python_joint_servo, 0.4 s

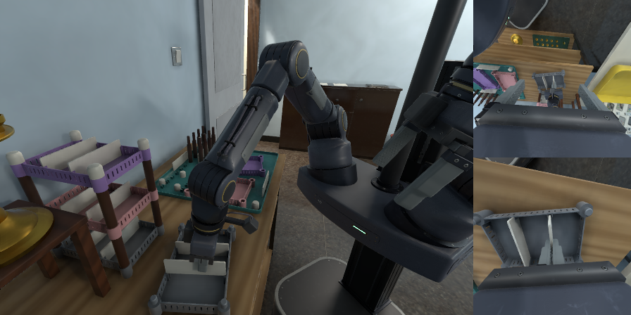R joints -27 62 -15 73 -17 49 61, 581 -46 831, 11 -8 -99, 52 86 -1, 3. L joints -10 -14 6 118 -6 60 -29, 337 158 1103, 29 -29 -91, 71 70 0, 110. Torso joints 498. Base. Camera 683 299 1273, -43 -79 -43, -88 48 0
right.servo_j([-0.467, 1.087, -0.258, 1.273, -0.288, 0.848, 1.060])
right.gripper.move(0.003)
left.servo_j([-0.176, -0.242, 0.113, 2.065, -0.105, 1.049, -0.513])
left.gripper.move(0.110)
torso.move(0.498)
base.move(0.000, 0.000, 0.000)

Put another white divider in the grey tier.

right.servo_j([-0.462, 1.106, -0.259, 1.274, -0.289, 0.828, 1.064])
right.gripper.move(0.000)
